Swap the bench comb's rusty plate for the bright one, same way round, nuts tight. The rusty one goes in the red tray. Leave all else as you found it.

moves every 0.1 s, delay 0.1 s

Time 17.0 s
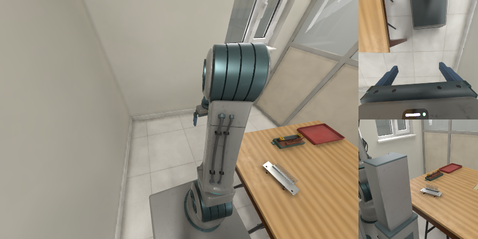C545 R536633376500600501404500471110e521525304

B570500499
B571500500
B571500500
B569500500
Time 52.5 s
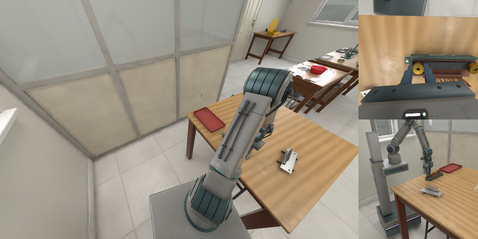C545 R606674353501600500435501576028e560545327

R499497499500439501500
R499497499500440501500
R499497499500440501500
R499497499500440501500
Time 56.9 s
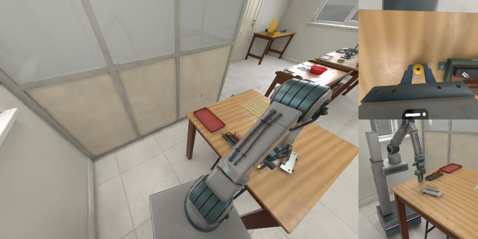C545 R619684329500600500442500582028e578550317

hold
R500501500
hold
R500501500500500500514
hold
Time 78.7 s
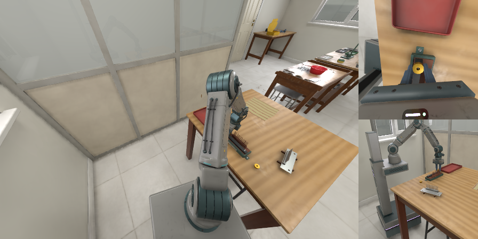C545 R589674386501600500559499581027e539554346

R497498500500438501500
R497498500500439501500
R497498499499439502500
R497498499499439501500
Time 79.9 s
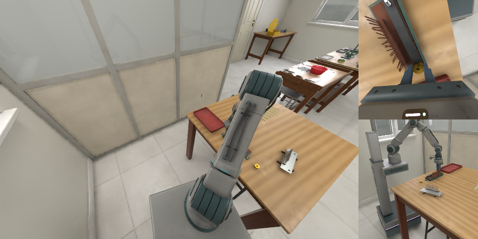C545 R588674386501600501408501461027e563550332

R499498498499439501500
R499498499499439501500
R500498499500439501500
R500498499500439501500
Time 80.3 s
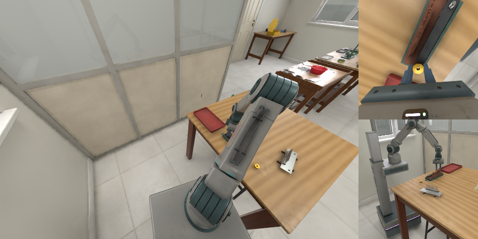C545 R588674386501600500460501408027e569551329

R500498499500439501500
R500498500500439501500
R500498500500441500500
R500498500500450500500e519509488
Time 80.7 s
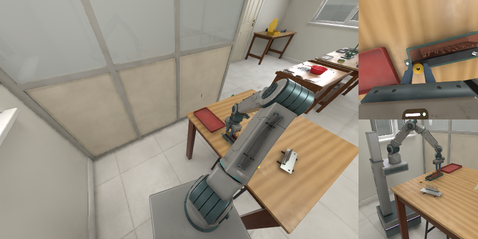C545 R588674386500600500544500410027e577554324

R500498500500462500500
R500498500500478500500
hold
hold
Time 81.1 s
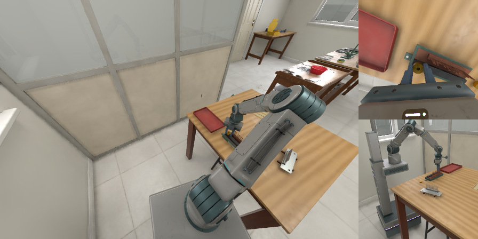C545 R588674386501600500585500448027e583557320

hold
R500499501500500500510
R500500501500502500500
R500501500500513500500
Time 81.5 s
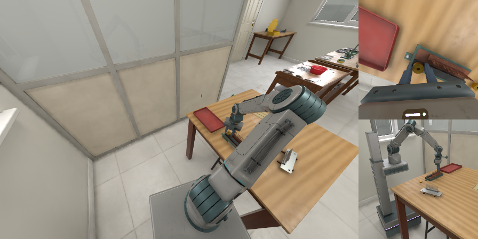C545 R588674386501600500586500448037e583557320

R500501499500527500500
R499500499500543500500
R499500499500554500500
R499500500500559500500
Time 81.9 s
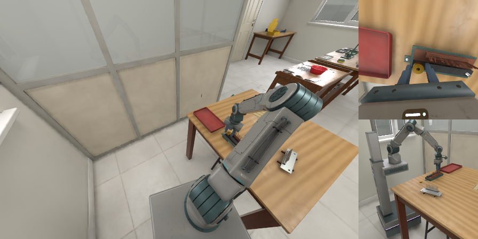C545 R588674386500600500554500416037e578554324

R500500500499560500500
R500500500499561500500
R500500500500561499500
R500500500500560499500
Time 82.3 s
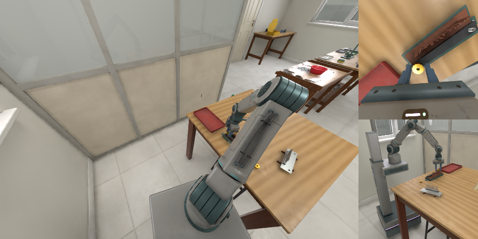C545 R588674386500600500472500404037e570552328

R500500499500560500500
R500500500500561500500
R500499500499561499500
R499500500499560499500
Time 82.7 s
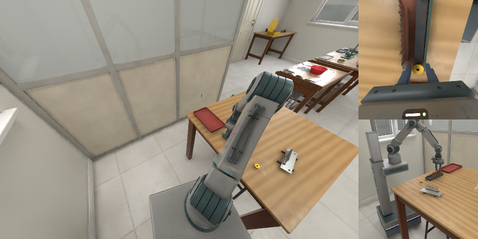C545 R588674386500600500409500459037e561550333

R500500500500560500500
R500500499500560500500
R500500500500560500500
R499500500500560499500
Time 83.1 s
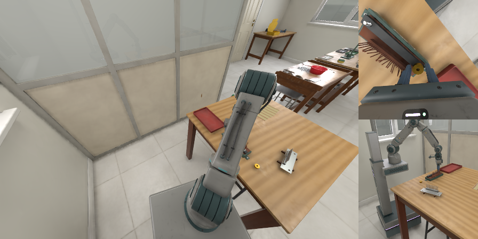C545 R588674386500600500409500541037e554550338

R500500500500561499500
R500500500500561500500
R500500500500560500500
R500500500499560500500
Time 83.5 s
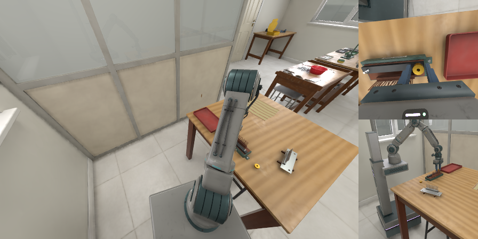C545 R588674386500600500462500593037e548551341

R500500500499560500500
R500500500500560500500
R500500500500560499500
R500500499500560499500
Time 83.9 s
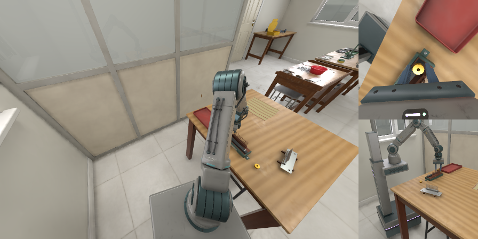C545 R588674386500600500554500584037e538555347

R500500500500560500500
R500500500500561500500
R500500500499559500500
R500500500499550499500
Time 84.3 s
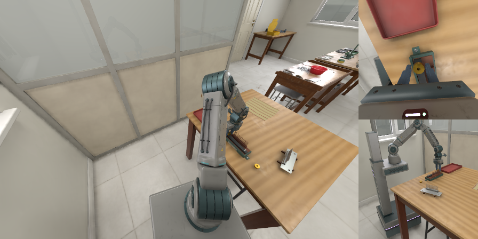C545 R588674386500600500599500514037e530559352

R501500500500538499500
R500500500500521500500
R500500500500508500463
hold
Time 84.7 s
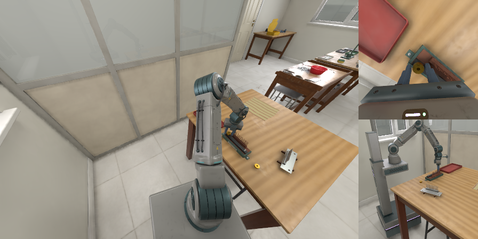C545 R588674386500600500595500468034e527561354

hold
R499500500500499500500
hold
hold
R499500500500487500500
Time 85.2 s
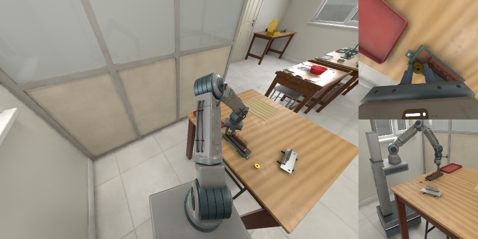C545 R588674386500600500595500469028e526561354

R499499500500472500500
R499499500500456500500
R499498500500445501500
R499498500500440501500
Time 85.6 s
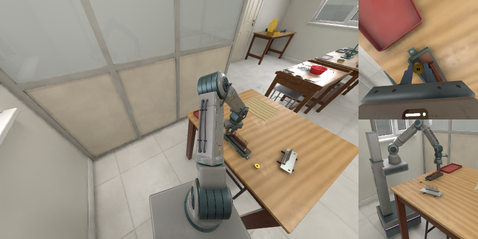C545 R588674386501600500599499512028e529559352

R498497500500439501500
R498497500500438501500
R498497500500438501500
R498497500500438501500
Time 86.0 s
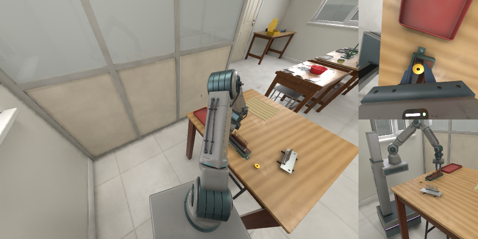C545 R588674386501600500556499583028e537555347

R498497500500439501500
R498497499500439502500
R498497499500438502500
R498497499499438501500
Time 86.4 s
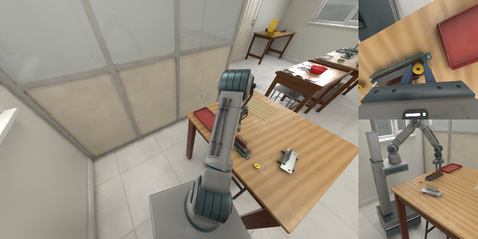C545 R588674386501600500463500593028e547551341

R498497499500439501500
R498497499500439501500
R499497499500438501500
R499497499500438501500
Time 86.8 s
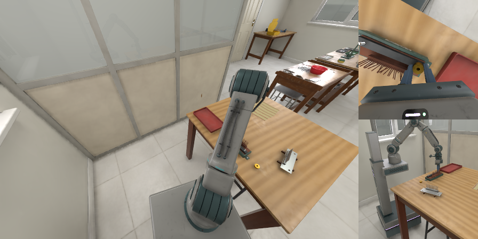C545 R588674386501600500406501533028e555550337

R499497499499439501500
R499497499499439501500
R499497499500438501500
R499497499500438501500
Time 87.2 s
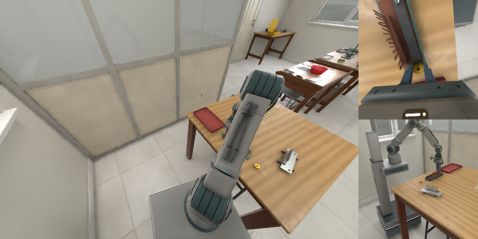C545 R588674386501600500413501450028e562550332

R499497499500439501500
R499497499500439501500
R499497499500439501500
R499497499500438501500
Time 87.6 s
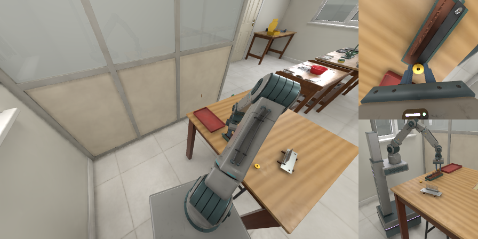C545 R588674386501600500481501402028e570551327

R500497499499438501500
R500497499499439501500
R500497500500441501500
R500497500500450500500
